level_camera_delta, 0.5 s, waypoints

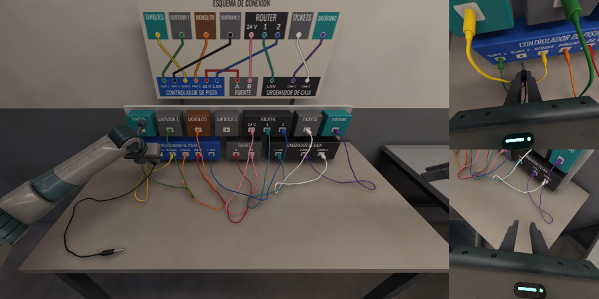R 551 346 365, -33 82 47, 82 1 57, 30. L -301 518 624, 0 82 58, 100 0 0, 13. Base. Head 0 36. Camera 590, 0 59 81, 100 0 0

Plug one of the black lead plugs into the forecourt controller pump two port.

R500500500 L498503508500500501487 B500500500
